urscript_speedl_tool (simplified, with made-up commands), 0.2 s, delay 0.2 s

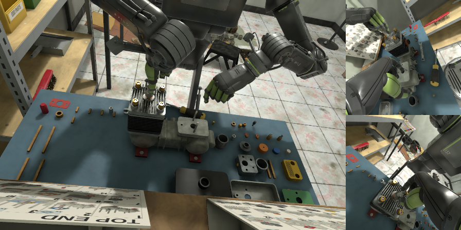R 14 410 462, 0 100 0, -10 0 100, 9, tips 15 30 124, 15 64 126, 7 44 74, -10 40 66, -21 39 59. L 233 480 518, 0 100 0, 95 0 30, 39, tips 15 -10 124, 15 -84 125, 7 -43 74, -10 -40 66, -21 -39 60. Base. Camera 662, 13 74 66, 98 -18 0

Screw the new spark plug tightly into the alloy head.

right: speedl(in_tool([0.000, 0.000, 0.000, 0.00, 0.00, 0.00]), a=5)
right: rq_move(252)
right: set_thumb([0.000, 0.012, 0.000])
right: set_index([0.001, -0.017, 0.000])
right: set_middle([0.000, 0.000, 0.000])
right: set_ring([0.000, 0.000, 0.000])
right: set_little([0.000, 0.000, 0.000])
left: speedl(in_tool([0.000, 0.000, 0.000, 0.00, 0.00, 0.00]), a=5)
left: rq_move(151)
left: set_thumb([0.000, 0.000, 0.000])
left: set_index([0.000, 0.000, 0.000])
left: set_middle([0.000, 0.000, 0.000])
left: set_ring([0.000, 0.000, 0.000])
left: set_little([0.000, 0.000, 0.000])
set_base([0.000, 0.000, 0.00])
